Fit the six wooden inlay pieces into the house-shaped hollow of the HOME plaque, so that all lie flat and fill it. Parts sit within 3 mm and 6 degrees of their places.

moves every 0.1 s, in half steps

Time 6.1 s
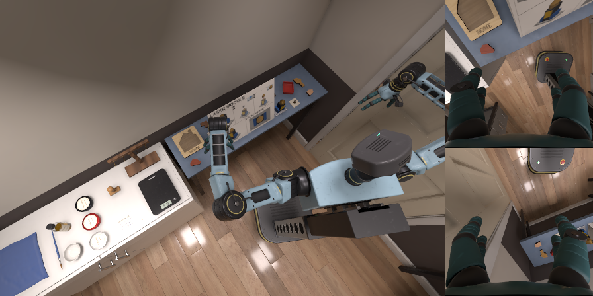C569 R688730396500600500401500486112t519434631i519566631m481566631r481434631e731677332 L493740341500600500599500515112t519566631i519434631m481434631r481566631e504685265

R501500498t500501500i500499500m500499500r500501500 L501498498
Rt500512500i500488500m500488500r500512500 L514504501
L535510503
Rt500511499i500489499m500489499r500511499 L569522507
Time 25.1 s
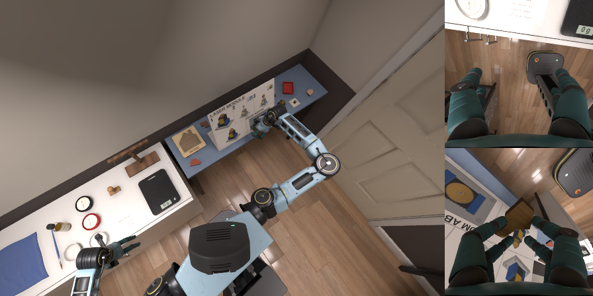C569 R543763373471595505482500402037t519474631i519527631m481517629r481484629e599703306 L392752225500600500576500565112t519566631i519434631m481434631r481566631e405689150

B495551501
B496545500
B496539500
B497533500
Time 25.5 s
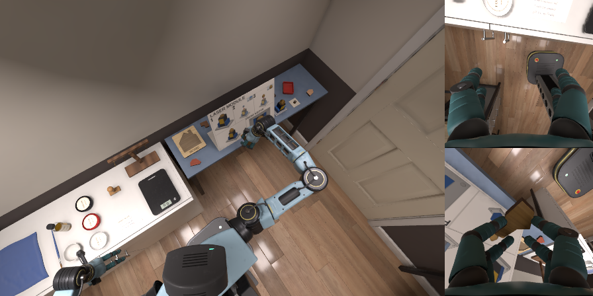C569 R528763358471596505483500402037t519474631i519527631m481517629r481484629e585703292 L377752209500600500576500565112t519566631i519434631m481434631r481566631e391689136

B498526501
B499518501
B499511500
hold
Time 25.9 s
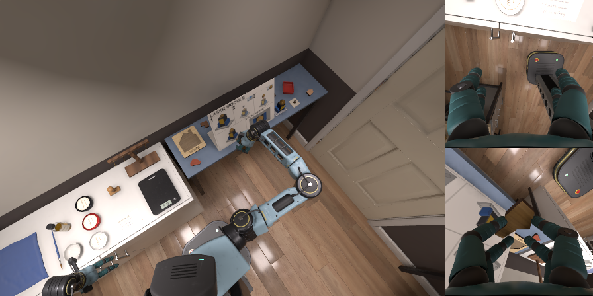C569 R522763353471596505483500402037t519474631i519527631m481517629r481484629e579703286 L372752204500600500576500565112t519566631i519434631m481434631r481566631e385689130

hold
hold
hold
hold
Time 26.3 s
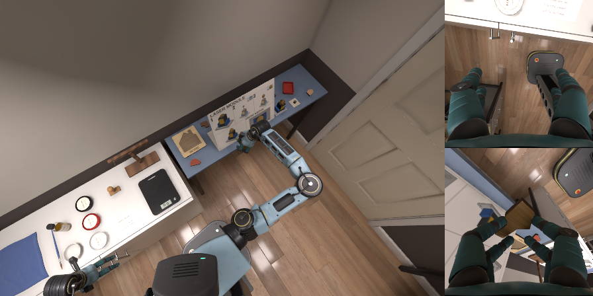C569 R523764353471595505483499402037t519474631i519527631m481517629r481484629e579703286 L373751205500600500576500565112t519566631i519434631m481434631r481566631e385689130

R479500492500504500500
R455504487500508500500
R414510479500516500500
R380516475500520500500
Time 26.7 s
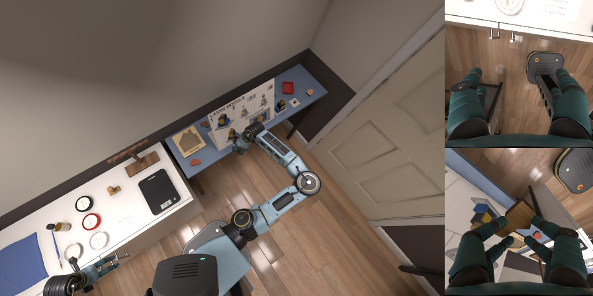C569 R517764352471596506479499402037t519474631i519527631m481517629r481484629e578704287 L372751205500600500576500565112t519566631i519434631m481434631r481566631e385689130

R352522474500526500500
R337526480500526500500
R333530500502524502500
R335536520502520502500
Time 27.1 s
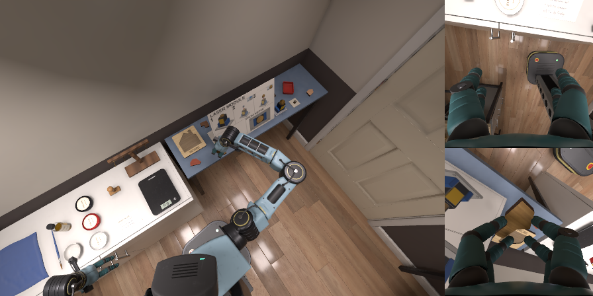C569 R488769350473596510464499407037t519474631i519527631m481517629r481484629e569713300 L372752205500600500576500565112t519566631i519434631m481434631r481566631e385689130

R340540545502514502500
R346546564e357578577
R356552581502500502500
R367558592504490500500
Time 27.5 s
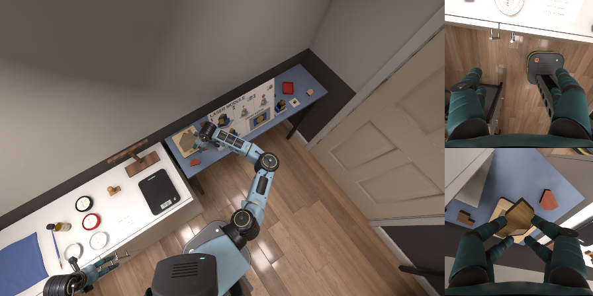C569 R463777361472596510460498408037t519474631i519527631m481517629r481484629e547727314 L372751205500600500576500565112t519566631i519434631m481434631r481566631e385689129

R389566599504474500500
R411572595504462500500
R444572570504464500500
R473564541504474500500
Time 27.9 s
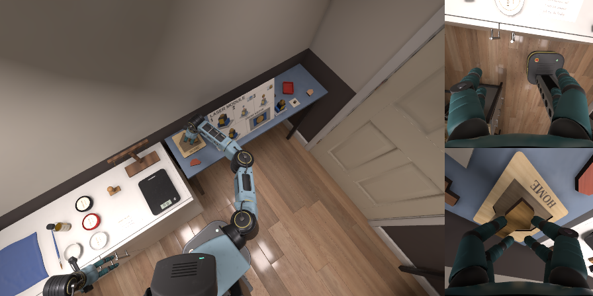C569 R449789375471596504478498402037t519474631i519527631m481517629r481484629e520733318 L372752205500600500576500565112t519566631i519434631m481434631r481566631e385689129

R494542517
hold
hold
hold
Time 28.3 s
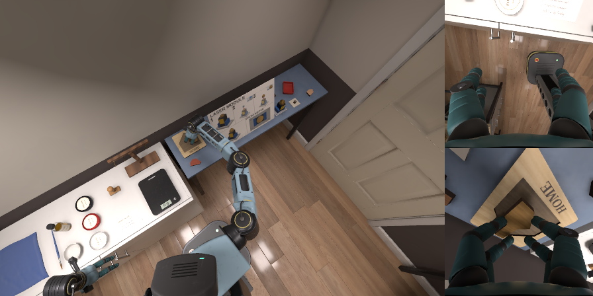C569 R448793376471596505482499402037t519474631i519527631m481517629r481484629e516734317 L372751205500600500576500565112t519566631i519434631m481434631r481566631e386689129

hold
R506502503502500500500
R510504503
R516504504502502502500
R516506504
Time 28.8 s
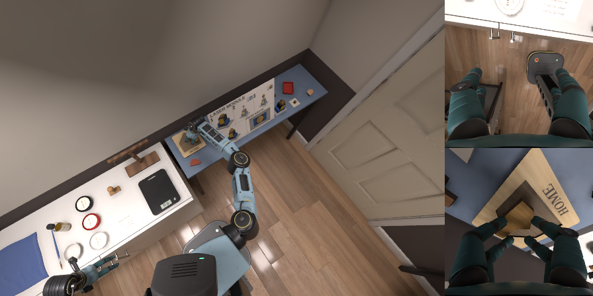C569 R449794377471595505481500402037t519474631i519527631m481517629r481484629e517734317 L372752205500600500576500565112t519566631i519434631m481434631r481566631e385689129

R512510501
R506516499
R502516498
R502512498
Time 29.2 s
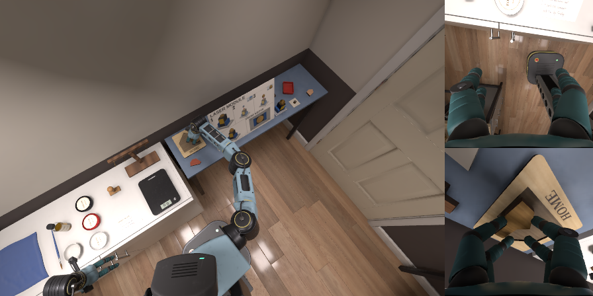C569 R451796378470595506481500402037t519474631i519527631m481517629r481484629e518735317 L372752205500600500576500565112t519566631i519434631m481434631r481566631e385689129

hold
R502502498
hold
hold
Rt500503499i500494499
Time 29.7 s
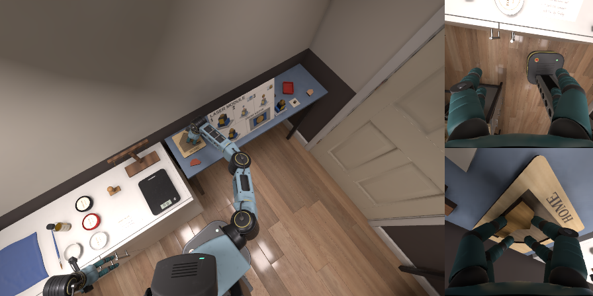C569 R451797378470595506481500402037t519474631i519527631m481517629r481484629e518736317 L372752205500600500576500565112t519566631i519434631m481434631r481566631e385689129

Rt500501500i500501500
Rt500498500i500502500m500502500r500498500
Rt500496500i500504500m500505500r500495500
Rt500496500i500503500
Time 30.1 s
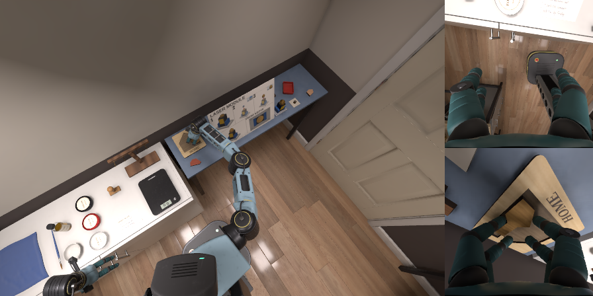C569 R451797378470595506481500402043t519471631i519530631m481519629r481481629e517736317 L372752205500600500576500565112t519566631i519434631m481434631r481566631e385689129

Rt500498500i500502500m500507501r500492501
Ri500499500m500507501r500492501
Rm500506501
R502498500502500500500
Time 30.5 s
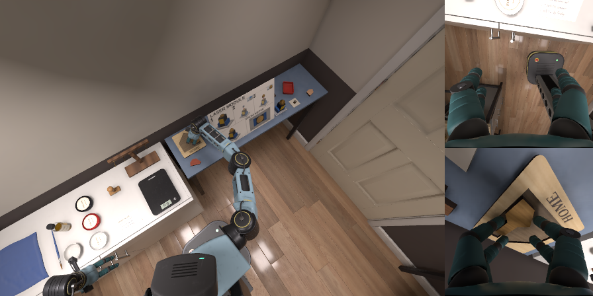C569 R451797378470595506481500402044t519470631i519530631m481526630r481474630e517736317 L372752205500600500576500565112t519566631i519434631m481434631r481566631e385689129

R504498502504500498500
R506500505506500499500
R505500507506502499500m500502501r500499501
R503500508
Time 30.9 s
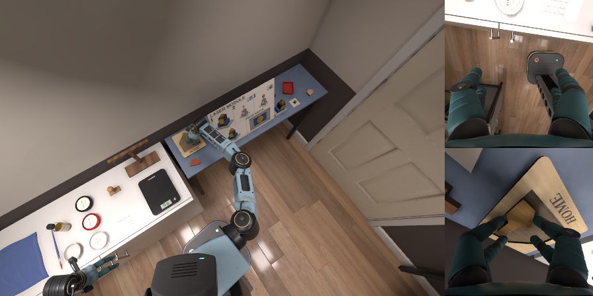C569 R451797379471595509480503402044t519470631i519530631m481528630r481472631e518736317 L372752205500600500576500565112t519566631i519434631m481434631r481566631e385689129

R499498510r500499500
R495498512502500500500
R495498512
R495500512
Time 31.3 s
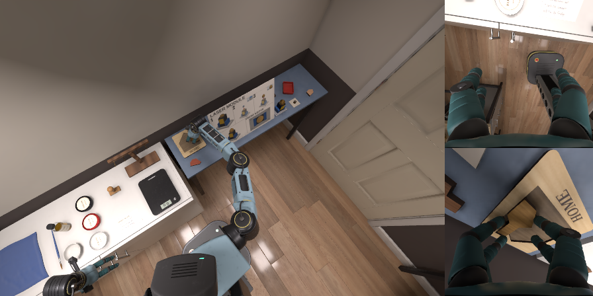C569 R450797381471595510480504402045t519470631i519531632m481529631r481471631e516735317 L372752205500600500576500565112t519566631i519434631m481434631r481566631e385689129

R493500511i500498499
R495498510
R497498506i500497499
hold
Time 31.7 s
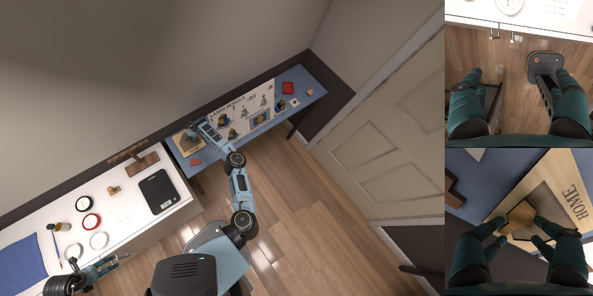C569 R449797382471595510480504402045t519470631i519531631m481529631r481471631e512735317 L372752205500600500576500565112t519566631i519434631m481434631r481566631e385689129

Ri500497500
hold
Ri500497500
R502496498t500495500i500503500m500505500r500494500
R498480496i500504500m500506500
R495458487500502500500i500505500
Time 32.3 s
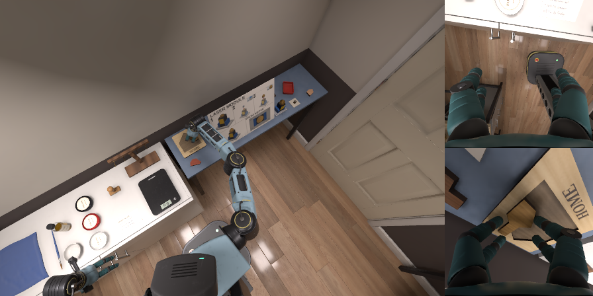C569 R449796382471595510480504402049t519467631i519532631m481532631r481468631e512734317 L372752205500600500576500565112t519566631i519434631m481434631r481566631e385689129

R498436460500510500500
R512424427498514500500i500502500
R545426400498496500500
R578432388498466500500
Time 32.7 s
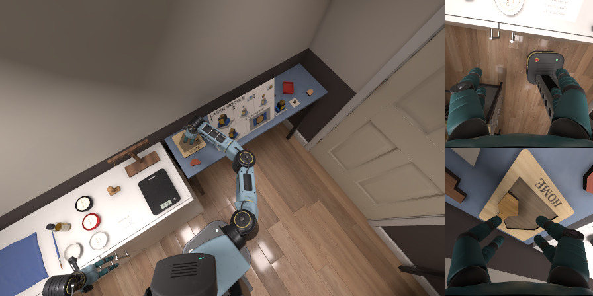C569 R450785373471595512475505403053t519465631i519535631m481535631r481466631e525732318 L372752205500600500576500565112t519566631i519434631m481434631r481566631e385689129

R608442391496428500500
R626450399494398497500
R634458410494380497500
R638460418494372497500
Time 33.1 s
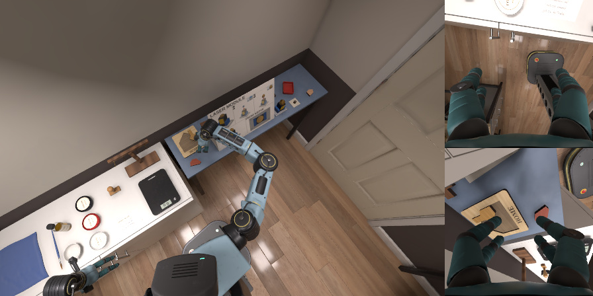C569 R469777356470596497522504403054t519465631i519535631m481535631r481465631e548727313 L372751205500600500576500565112t519566631i519434631m481434631r481566631e385689129

R642462429496368498500
R646464437496368498500
R649466446496368498500
R650468452496368496500
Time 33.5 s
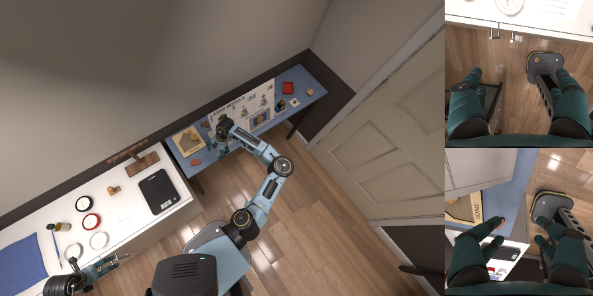C569 R489771346479596481576503435054t519465631i519535631m481535631r481465631e561720307 L372752205500600500576500565112t519566631i519434631m481434631r481566631e385689129

R652470456496368496500
R653472460496370496500
R651472464498374496500
R644474467498382496500
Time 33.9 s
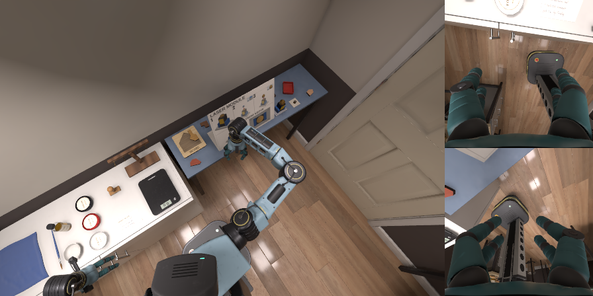C569 R518766338502596472599501512054t519465631i519535631m481535631r481465631e570712299 L372752205500600500576500565112t519566631i519434631m481434631r481566631e385689130

R620478473498402496500
R589484479498426496500e533470453
R554490488498456498500
hold
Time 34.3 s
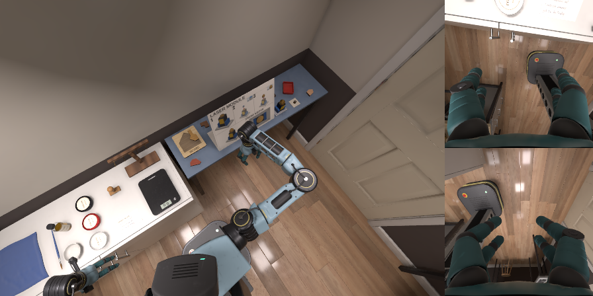C569 R534763335516596477583500556054t519465631i519535631m481535631r481465631e576706291 L372752205500600500576500565112t519566631i519434631m481434631r481566631e385689130

hold
hold
hold
hold
B500498500
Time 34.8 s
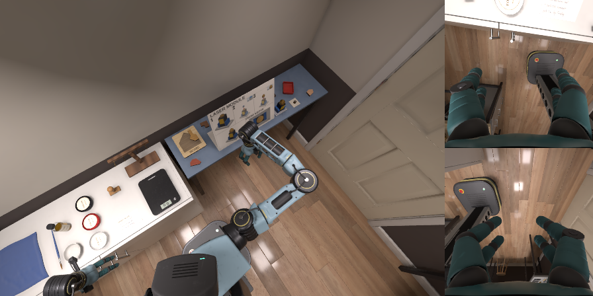C569 R535763335517596477581500558054t519465631i519535631m481535631r481465631e576705290 L372752205500600500576500565112t519566631i519434631m481434631r481566631e385689130

B501492500
B503484500
B504475500
B506466500
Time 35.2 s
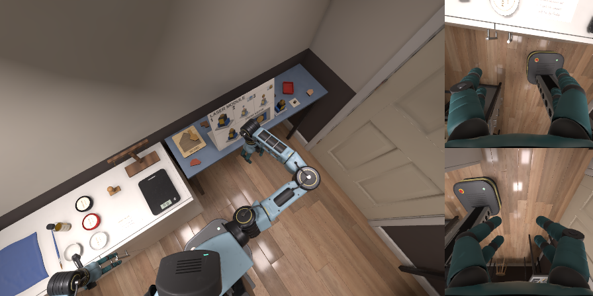C569 R539763339517596477581500558054t519465631i519535631m481535631r481465631e580706295 L376752209500600500576500565112t519566631i519434631m481434631r481566631e389689134

B507459499
B508452499
B508446499
B510441500
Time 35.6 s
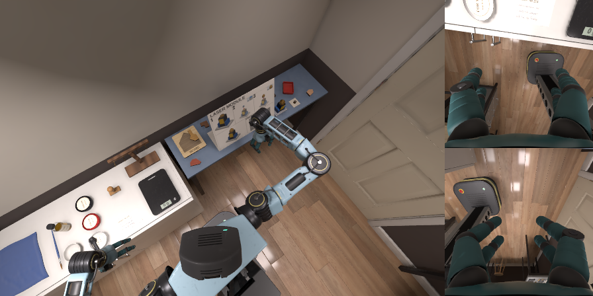C569 R550763352517596477581500558054t519465631i519535631m481535631r481465631e593706310 L387752222500600500576500565112t519566631i519434631m481434631r481566631e402689149

B510437500
B511434499
B511432499
B511432499
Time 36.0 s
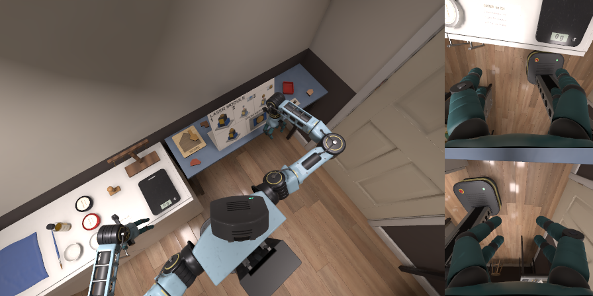C569 R570763375517596477582500558054t519465631i519535631m481535631r481465631e611706330 L407751246500600500577500564112t519566631i519434631m481434631r481566631e419689170

B511433500
B511435499
B510438499
B509442499
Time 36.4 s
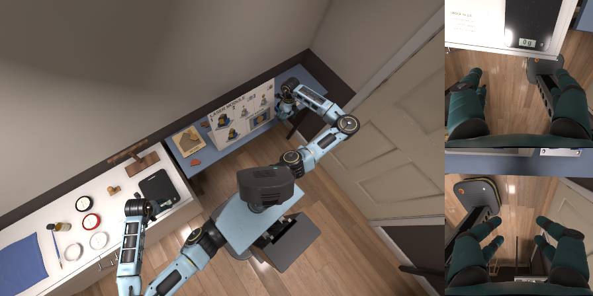C569 R589764396517596476582500558054t519465631i519535631m481535631r481465631e629706351 L425751267500600500577500564112t519566631i519434631m481434631r481566631e437689192

B509448500
B508454500
B506461500
B505469500
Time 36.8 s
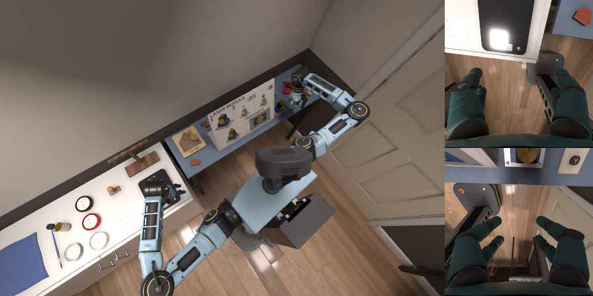C569 R602764411517596476582500558054t519465631i519535631m481535631r481465631e643705366 L438751283500600500577500564112t519566631i519434631m481434631r481566631e451689207

B504477500
B502486499
hold
hold
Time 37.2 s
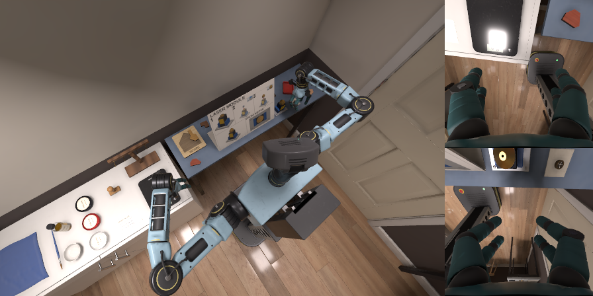C569 R607764416516596476582500558054t519465631i519535631m481535631r481465631e647705371 L443751288500600500577500564112t519566631i519434631m481434631r481566631e455689212

hold
hold
hold
hold
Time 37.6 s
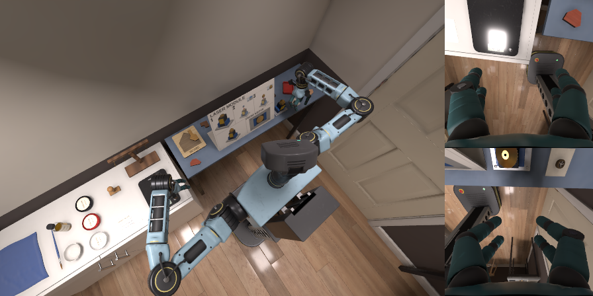C569 R606763416517596476582500558054t519465631i519535631m481535631r481465631e647706371 L442752287500600500577500564112t519566631i519434631m481434631r481566631e455689212

hold
hold
R498498500
R491498513500502500500
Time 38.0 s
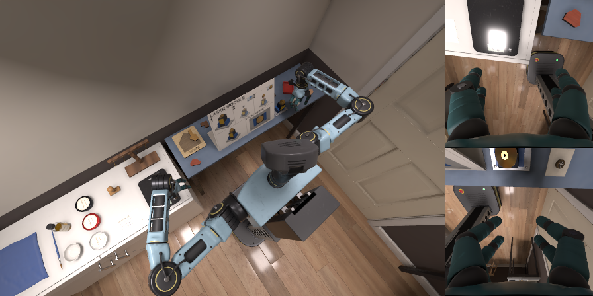C569 R606763416517596476582500558054t519465631i519535631m481535631r481465631e647706371 L442752287500600500577500564112t519566631i519434631m481434631r481566631e455689212

R481498530500504500500
R464496557500508500500
R450498581500510500500
R438502596502512500500
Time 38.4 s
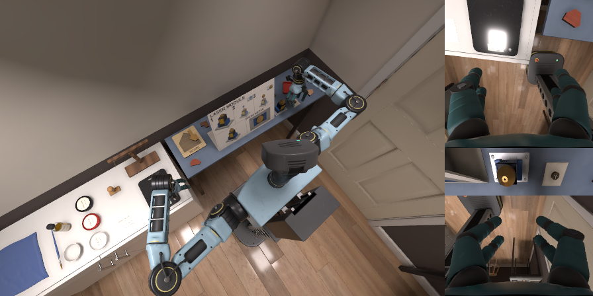C569 R602763424516596475584500555054t519465631i519535631m481535631r481465631e642711379 L443751287500600500577500564112t519566631i519434631m481434631r481566631e455689212

R431508606502510500500
R431518606502508500500
R432530602502506498500
R439550590502500498500
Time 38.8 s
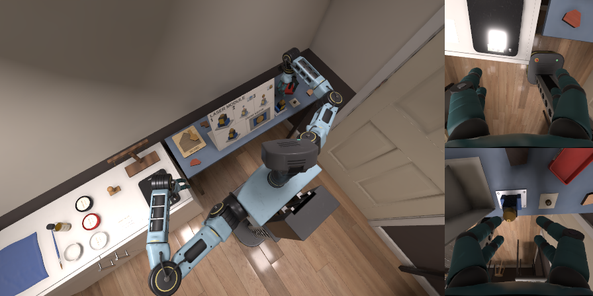C569 R592765440514596474586501550054t519465631i519535631m481535631r481465631e624722392 L442751287500600500577500564112t519566631i519434631m481434631r481566631e455689212

R448570579502494498500
R462590559504486498500
R476602542504480498500
R488594523
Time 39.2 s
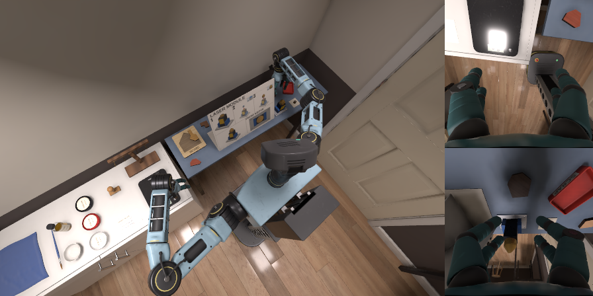C569 R584779453515595474584501554054t519465631i519535631m481535631r481465631e608727398 L442752287500600500577500564112t519566631i519434631m481434631r481566631e455689212

R495576510504488500500
R500546502
R502522500504498500500
hold
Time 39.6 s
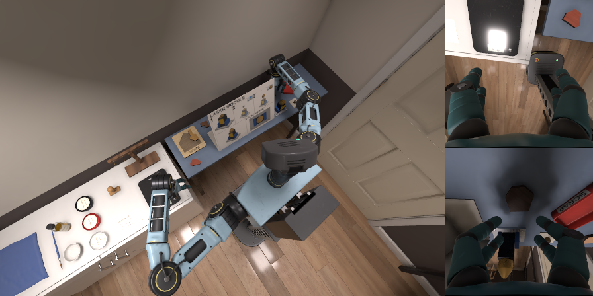C569 R583789455517596476581501558054t519465631i519535631m481535631r481465631e605730398 L442751287500600500577500564112t519566631i519434631m481434631r481566631e455689212

hold
hold
R500512498
R500524498
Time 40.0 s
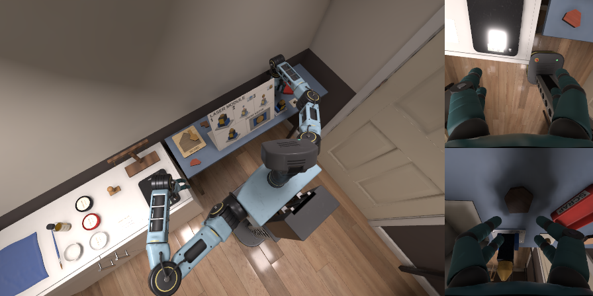C569 R583790455517596477581500558054t519465631i519535631m481535631r481465631e605731398 L442751287500600500577500564112t519566631i519434631m481434631r481566631e455689212

R500540498
R500546498
R502544498
R500536498
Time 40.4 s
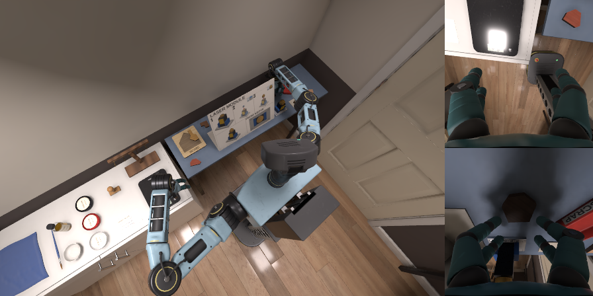C569 R583797455517596476581500558054t519465631i519535631m481535631r481465631e603733398 L442752287500600500577500564112t519566631i519434631m481434631r481566631e455689212

R500522498
R500510498
hold
hold
hold
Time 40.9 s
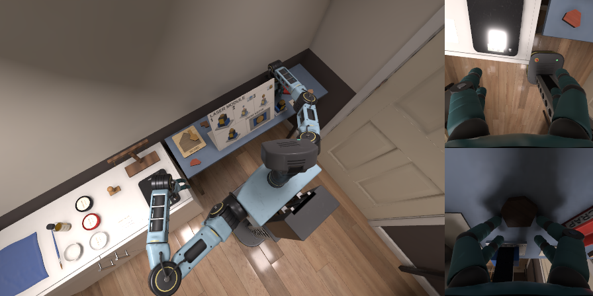C569 R583799455517596477581500558054t519465631i519535631m481535631r481465631e603734398 L442751287500600500577500564112t519566631i519434631m481434631r481566631e455689212

Rt500512500i500488500m500488500r500512500
hold
Rt500501500i500498500m500498500r500502500
Rt500502499i500493498m500496499r500504499
